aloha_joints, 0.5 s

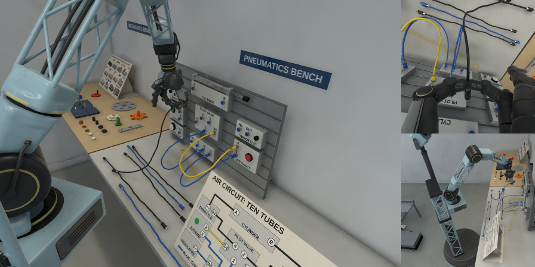R joints 35 32 40 105 -34 44 -48, 745 -60 328, 18 -5 -98, 33 94 1, 0, tips 0 -12 159, 30 94 177, 0 9 161, -30 94 176. Torso joints 602. Base. Camera -202 -471 769, 84 25 -49, 31 -95 5
[0.603, 0.558, 0.701, 1.827, -0.593, 0.766, -0.830, 0.00, 0.000, -0.012, 0.159, 0.030, 0.094, 0.177, 0.000, 0.009, 0.161, -0.030, 0.094, 0.176, 0.602, 0.000, 0.000, 0.000]

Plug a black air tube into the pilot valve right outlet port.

[0.593, 0.665, 0.534, 1.837, -0.722, 0.617, -0.672, 0.00, 0.000, 0.006, 0.146, 0.030, 0.094, 0.177, 0.000, -0.019, 0.141, -0.030, 0.094, 0.176, 0.603, 0.000, 0.000, 0.000]
